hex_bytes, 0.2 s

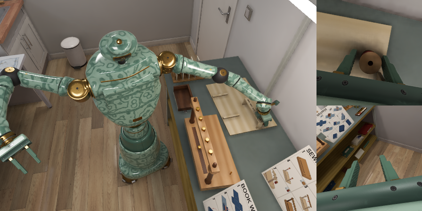R -539 780 327, 64 53 -56, -66 0 -75, 46. L 622 1141 752, 33 94 5, 15 0 -99, 55. Base. Camera 1173, -3 79 62, 100 4 0

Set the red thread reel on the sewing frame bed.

80080080080080080093F8008008008008008007F0800800800
